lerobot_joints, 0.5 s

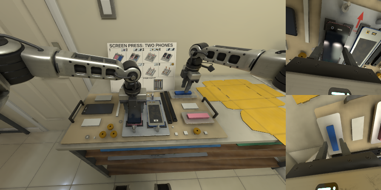R joints 96 36 -102 65 -82 84 -62, 564 -264 888, 0 0 -100, -100 -1 0, 38. L joints 100 18 -108 96 -81 74 -104, 425 30 864, 0 0 -100, 1 -100 0, 62. Torso joints 349. Base. Camera 124 -3 1230, 75 -2 -66, -3 -100 0
{"right_j1.pos": 95.6, "right_j2.pos": 36.1, "right_j3.pos": -102.0, "right_j4.pos": 65.1, "right_j5.pos": -82.3, "right_j6.pos": 83.9, "right_j7.pos": -62.3, "right_grip.pos": 35, "left_j1.pos": 100.5, "left_j2.pos": 17.5, "left_j3.pos": -108.4, "left_j4.pos": 95.9, "left_j5.pos": -81.4, "left_j6.pos": 73.9, "left_j7.pos": -104.0, "left_grip.pos": 57, "t1.pos": 349.0, "forward.pos": 0.0, "left.pos": 0.0, "turn_left.pos": 0.0}

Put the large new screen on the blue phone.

{"right_j1.pos": 95.6, "right_j2.pos": 36.1, "right_j3.pos": -102.0, "right_j4.pos": 65.1, "right_j5.pos": -82.3, "right_j6.pos": 83.9, "right_j7.pos": -62.3, "right_grip.pos": 35, "left_j1.pos": 100.3, "left_j2.pos": 17.5, "left_j3.pos": -108.5, "left_j4.pos": 95.8, "left_j5.pos": -81.6, "left_j6.pos": 73.8, "left_j7.pos": -103.9, "left_grip.pos": 70, "t1.pos": 349.0, "forward.pos": -0.1, "left.pos": 0.0, "turn_left.pos": 0.0}
